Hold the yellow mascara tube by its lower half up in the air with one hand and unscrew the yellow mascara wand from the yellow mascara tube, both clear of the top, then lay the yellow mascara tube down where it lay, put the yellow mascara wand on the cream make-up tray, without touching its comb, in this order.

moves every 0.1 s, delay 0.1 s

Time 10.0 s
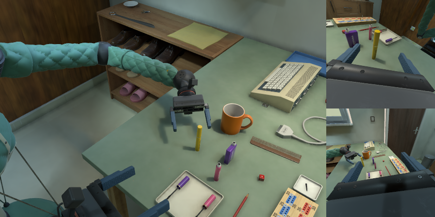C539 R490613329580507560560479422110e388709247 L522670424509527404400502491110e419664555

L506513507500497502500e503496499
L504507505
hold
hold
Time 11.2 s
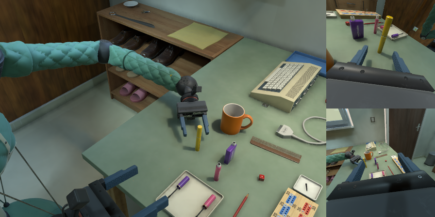C539 R491614333578507562562499422069e391712254 L526677421511528405401500488042e421664553

R507505518522498518471 L501506479
R507505520524498519500 L500504483
R507505521523498520500 L500502489500499500464
R507505521523498520500 L499500495
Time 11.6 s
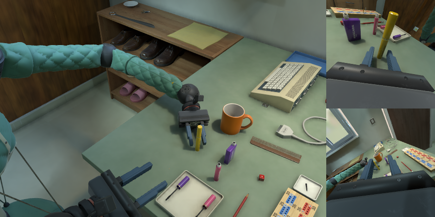C539 R494617340575507566560536429040e399719269 L527680414511528405401500488026e424665549

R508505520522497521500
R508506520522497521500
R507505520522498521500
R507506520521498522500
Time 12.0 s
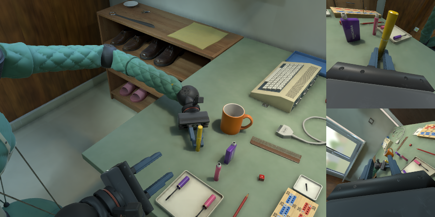C539 R498620349570507571545573449040e404725284 L527680414512528405401500487015e424666549

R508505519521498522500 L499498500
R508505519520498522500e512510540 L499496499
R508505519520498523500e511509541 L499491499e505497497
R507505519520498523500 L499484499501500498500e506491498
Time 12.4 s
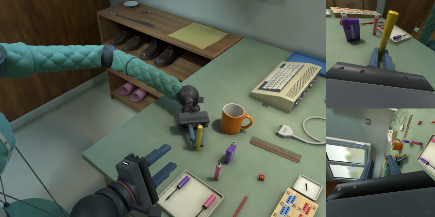C539 R502623358565507576517596476040e409729301 L527679414512528405401500487015e425665549

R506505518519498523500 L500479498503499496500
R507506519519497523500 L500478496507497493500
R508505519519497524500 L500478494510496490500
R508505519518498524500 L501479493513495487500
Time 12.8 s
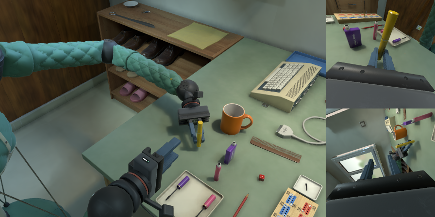C539 R505626367559507580483598505040e412731316 L527671413517533407401508485015e427655551

R507505518517498524500 L501481492515494485500
R507506519517498525500e506501538 L501481492516493483500
R508505519517498526500 L501481492516493483500
R508505519517497526500 L502481493517494484500
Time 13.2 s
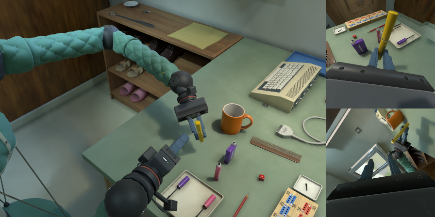C539 R509629375554507584448581527040e414731332 L528664410534546418408534481015e430635553

R507505518516497525500 L502481493517494484500
R507506518515498525500 L502480492516493483500
R507505517514498524500 L501481493515493484500
R505503514511498520500e502496528 L501481494515494485500
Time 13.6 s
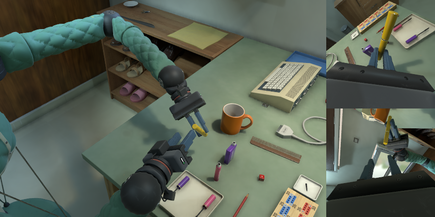C539 R513632384548507588420544540040e415730345 L529655407555554436422561485015e434623550

R503502509508499514500 L501484495513495487500
R502501505505499509500 L501486495510496490500
R500500502502500504500 L501491497506497494500
L500494498503498496500
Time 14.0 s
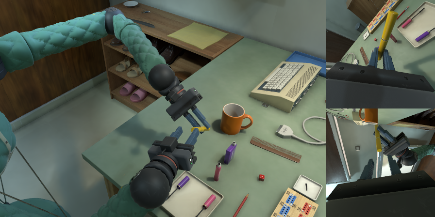C539 R514633387545506589414528542040e415729351 L530650406566554448433573490015e437620547

hold
hold
hold
hold
L498499498
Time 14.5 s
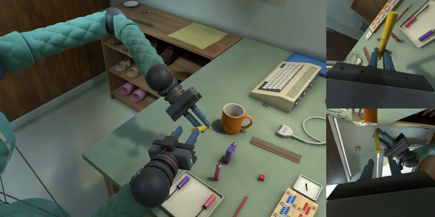C539 R514633387546507589414528542040e415729351 L530650406568553449434575490015e437620546

R498497498 L497498497
R498497497
hold
hold
